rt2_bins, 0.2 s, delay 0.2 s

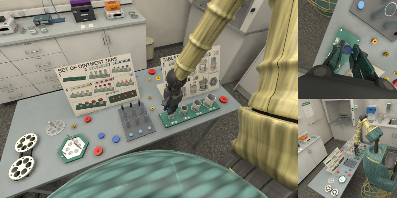R 479 -277 987, 0 0 -100, 97 26 0, 24. Base. Head -20 51. Camera 121 -26 1601, 59 -21 -78, -34 -94 0

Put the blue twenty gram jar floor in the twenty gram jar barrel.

0 128 128 127 128 128 128 254 128 128 128 128 128
